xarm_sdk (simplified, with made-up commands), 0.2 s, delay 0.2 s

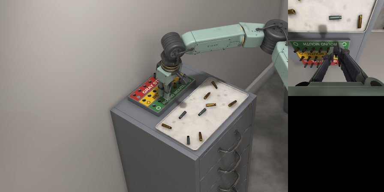R 778 62 869, 22 0 -98, 0 100 0, 10. Base. Camera -59 950 1998, 54 -50 -68, -74 -66 -10
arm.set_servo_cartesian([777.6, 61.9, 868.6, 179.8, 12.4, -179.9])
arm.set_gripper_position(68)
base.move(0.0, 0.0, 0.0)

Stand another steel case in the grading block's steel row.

arm.set_servo_cartesian([875.7, 15.3, 860.3, 180.2, 12.9, -179.9])
arm.set_gripper_position(52)
base.move(-0.1, 0.1, 0.0)
